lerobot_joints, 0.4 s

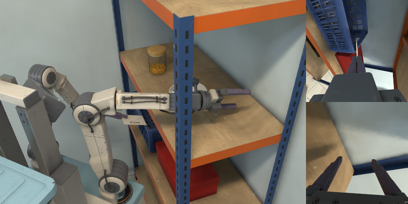R joints 64 -13 106 61 24 52, 561 -575 562, 71 -66 -24, -15 -47 87, 80. L joints 2 14 140 102 58 -60, 657 -1 239, 43 -81 -40, 22 -34 91, 1. Torso joints 439. Camera -330 -721 1165, 72 40 -57, 45 -89 -5
{"right_j1.pos": 64.5, "right_j2.pos": -13.0, "right_j3.pos": 106.2, "right_j4.pos": 61.5, "right_j5.pos": 23.7, "right_j6.pos": 51.8, "right_grip.pos": 100, "left_j1.pos": 2.1, "left_j2.pos": 14.1, "left_j3.pos": 140.0, "left_j4.pos": 102.3, "left_j5.pos": 57.5, "left_j6.pos": -60.3, "left_grip.pos": 2, "t1.pos": 438.7}

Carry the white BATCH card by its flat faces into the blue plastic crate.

{"right_j1.pos": 64.5, "right_j2.pos": -13.0, "right_j3.pos": 106.3, "right_j4.pos": 61.6, "right_j5.pos": 23.7, "right_j6.pos": 51.7, "right_grip.pos": 100, "left_j1.pos": -1.1, "left_j2.pos": 23.3, "left_j3.pos": 122.6, "left_j4.pos": 92.5, "left_j5.pos": 54.9, "left_j6.pos": -46.7, "left_grip.pos": 0, "t1.pos": 438.7}
